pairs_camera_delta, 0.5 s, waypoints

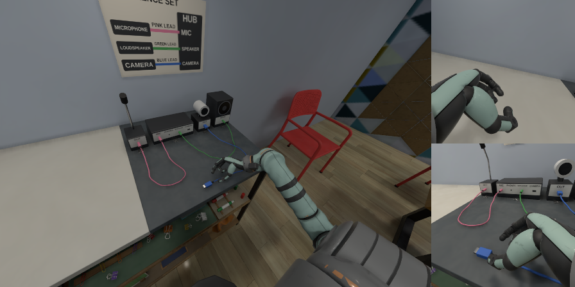R 5 123 550, -69 72 8, -55 -60 58, 19, tips 13 17 105, 12 62 105, 5 36 62. L -540 175 198, 30 -2 95, 88 38 -27, 13, tips 14 -21 90, 14 -58 92, 5 -37 62. Base. Head -34 32. Camera 492, 11 -74 -66

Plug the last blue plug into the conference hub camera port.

R: position x=-24 y=+30 z=+9 rotation rx=-0.1 ry=+0.4 rz=-0.4 grip=+1 thumb thumb_x=+0 thumb_y=+0 thumb_z=+0 index index_x=+0 index_y=+0 index_z=+0 middle middle_x=+0 middle_y=+0 middle_z=+0 | L: position x=+0 y=+0 z=+0 rotation rx=+0.0 ry=+0.0 rz=+0.0 grip=+1 index index_x=+0 index_y=+0 index_z=+0 middle middle_x=+0 middle_y=+0 middle_z=-1 | base forward=+0 left=+0 turn_left=+0.0 | head pan=+0.1 tilt=+0.0
